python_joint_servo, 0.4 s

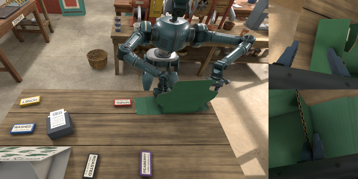R joints 92 30 -106 95 74 -68 66, 529 -108 19, 30 2 -95, 8 -100 0, 2. L joints 108 57 -116 115 -102 59 -113, 487 229 79, 38 -11 -92, 7 -99 15, 64. Torso joints 313. Base. Camera 1143 -340 828, -68 5 -73, 2 100 5
right.servo_j([1.606, 0.521, -1.844, 1.663, 1.291, -1.178, 1.150])
right.gripper.move(0.002)
left.servo_j([1.893, 0.997, -2.028, 2.010, -1.786, 1.031, -1.966])
left.gripper.move(0.064)
torso.move(0.313)
base.move(0.000, 0.000, 0.000)

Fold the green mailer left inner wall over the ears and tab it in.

right.servo_j([1.583, 0.518, -1.862, 1.656, 1.254, -1.150, 1.159])
right.gripper.move(0.000)
left.servo_j([1.832, 0.940, -1.946, 1.998, -1.713, 0.868, -1.885])
torso.move(0.311)
